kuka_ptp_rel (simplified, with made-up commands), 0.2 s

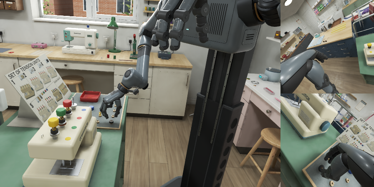R joints -15 57 -49 109 -22 -51 99, 360 -296 62, 1 0 -100, 93 -37 1, 29, tips 17 24 124, 26 70 125, 6 70 125, -13 40 67. L joints 37 67 -12 127 61 -95 48, 549 258 541, 0 0 -100, -100 0 0, 96, tips 17 13 122, 29 -106 123, 6 -107 125, -18 -107 121. Torso joints 865. Camera 858 515 597, -59 -70 -40, -78 62 6

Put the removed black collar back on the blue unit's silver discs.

R: PTP_REL {A1 0.18, A2 -1.31, A3 -0.30, A4 -2.19, A5 -1.08, A6 1.04, A7 0.49}
R: GRIP(29.5)
